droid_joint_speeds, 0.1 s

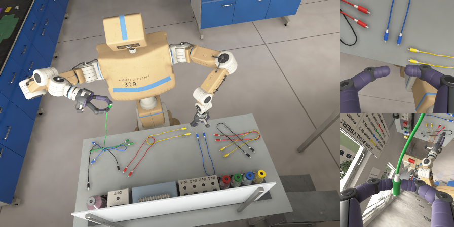R joints 124 55 -73 111 -53 25 0, 408 -132 592, 42 80 -43, -88 25 -39, 7, tips 0 -13 129, 0 11 129. L joints 113 39 -127 111 -64 16 -98, 337 293 172, -13 -3 -99, 24 -97 0, 21, tips 0 19 130, 0 -19 131. Torso joints 570. Base. Camera 987 77 1312, -56 4 -83, 20 98 -9

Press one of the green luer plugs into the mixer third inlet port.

[0.00, 0.03, 0.01, 0.02, 0.00, 0.01, 0.00, 1.00, 0.000, 0.000, 0.000, 0.000, 0.000, 0.000, 0.01, 0.00, 0.01, 0.03, 0.00, -0.01, 0.03, 0.83, 0.000, 0.000, 0.000, 0.000, 0.000, 0.000, 0.000, 0.118, 0.204, 0.57]
